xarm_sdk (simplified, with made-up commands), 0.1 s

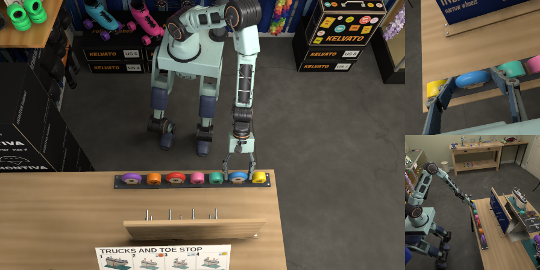R 510 314 63, 55 11 -83, 20 -98 0, 85. Base. Camera 1047 203 1400, -46 -4 -89, -17 99 4
arm.set_servo_cartesian([509.8, 314.5, 62.8, 179.9, -34.1, 11.3])
arm.set_gripper_position(522)
base.move(0.0, 0.0, 0.0)

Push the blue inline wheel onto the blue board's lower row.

arm.set_servo_cartesian([509.0, 315.0, 53.8, 180.2, -34.1, 11.3])
base.move(-0.1, -0.1, 0.0)
